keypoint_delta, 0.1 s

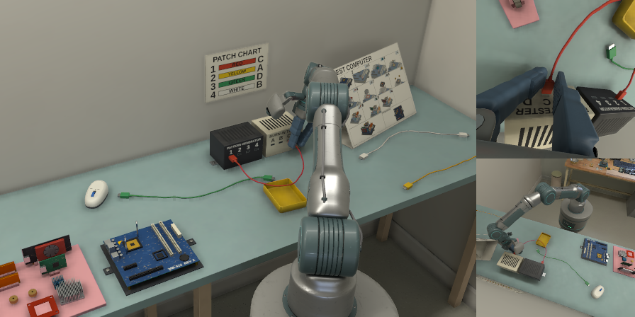R 211 1033 1636, -25 96 -13, -84 -28 -47, 16. Base. Camera 1909, 1 56 83, 100 -2 0

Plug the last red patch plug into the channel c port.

R499500503486496492513505507 B500500500
